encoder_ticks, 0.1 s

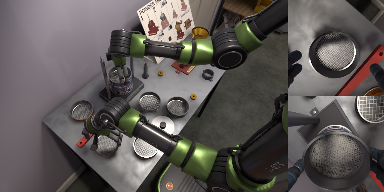R joints -34 26 69 -36 -78 -114, 591 51 139, 0 0 -100, -87 50 0, 97, tips 0 -57 145, 12 57 147, -12 58 147. L joints 8 -10 103 -18 -57 -151, 459 300 71, 0 0 -100, 86 52 0, 111, tips 0 65 145, 12 -63 147, -12 -63 147. Torso joints 800. Base. Camera 170 432 785, 34 -45 -82, -78 -62 2
1658,2343,2836,1637,1162,754,97,0,-57,145,12,57,147,-12,58,147,2134,1939,3215,1845,1403,325,111,0,65,145,12,-63,147,-12,-63,147,800,0,0,2048

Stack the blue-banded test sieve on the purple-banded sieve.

1660,2347,2825,1635,1172,759,82,0,-34,146,12,39,148,-12,38,147,2132,1939,3216,1842,1402,328,111,0,65,145,12,-63,146,-12,-63,146,800,0,0,2048
